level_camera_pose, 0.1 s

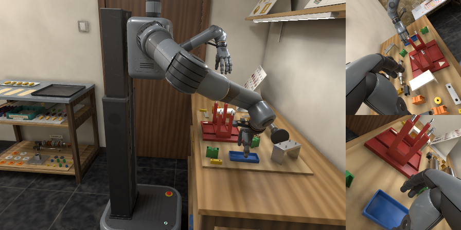R 320 471 834, 1 100 0, 11 0 99, 76, tips 17 0 123, 28 93 125, 6 93 125, -17 94 121. L 297 240 1377, 0 100 0, -21 0 98, 96, tips 17 13 122, 29 -106 123, 6 -107 125, -18 -107 121. Base. Camera 1283, 2 37 93, 100 -4 0
R580618459501600500511500599076t500500500i500500500m500500500r500500500 L574560594500600500479500598096t500500500i500500500m500500500r500500500 B500500500

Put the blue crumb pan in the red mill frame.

R580622458501600500511500599067t500505500i500497500m500495500r500496500
